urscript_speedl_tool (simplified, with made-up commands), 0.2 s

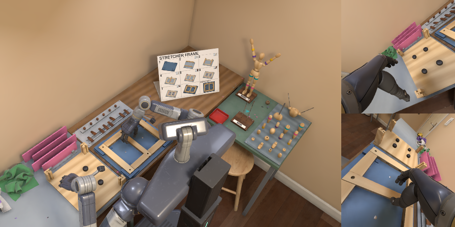R -96 1521 1106, 0 100 -2, -72 -1 -69, 45, tips 15 16 125, 23 77 126, 7 77 125, -10 40 66, -21 40 59. L -304 1368 698, 0 100 0, 76 0 -64, 96, tips 15 12 123, 21 -106 124, 4 -106 125, -13 -107 122, -28 -104 102. Base. Camera 1571, 7 76 65, 100 -9 0

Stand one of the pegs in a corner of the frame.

right: speedl(in_tool([-0.215, 0.131, -0.022, -0.02, 0.01, 0.98]), a=5)
right: rq_move(134)
right: set_thumb([0.000, 0.000, 0.000])
right: set_index([0.000, 0.000, 0.000])
right: set_middle([0.000, 0.000, 0.000])
right: set_ring([0.000, 0.000, 0.000])
right: set_little([0.000, 0.000, 0.000])
left: speedl(in_tool([0.000, 0.000, 0.000, 0.00, 0.00, 0.00]), a=5)
left: rq_move(0)
left: set_thumb([0.000, 0.000, 0.000])
left: set_index([0.000, 0.000, 0.000])
left: set_middle([0.000, 0.000, 0.000])
left: set_ring([0.000, 0.000, 0.000])
left: set_little([0.000, 0.000, 0.000])
set_base([0.000, 0.000, 0.00])
